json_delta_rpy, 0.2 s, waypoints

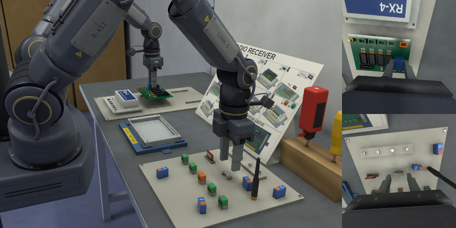R 475 -284 47, 0 0 -100, 0 -100 0, 44. L 502 386 59, 0 0 -100, 0 100 0, 27. Base. Camera 82 -869 443, 35 86 -37, 93 -37 0

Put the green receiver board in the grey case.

{"right": {"position": {"x": -0.6, "y": -0.8, "z": -0.1}, "rotation": {"roll": 0.1, "pitch": -0.1, "yaw": 0.0}}, "left": {"position": {"x": -0.5, "y": -0.5, "z": 10.4}, "rotation": {"roll": 0.1, "pitch": 0.1, "yaw": 0.0}, "grip": 0.00}, "base": {"forward": 0.7, "left": 0.4, "turn_left": 0.0}}
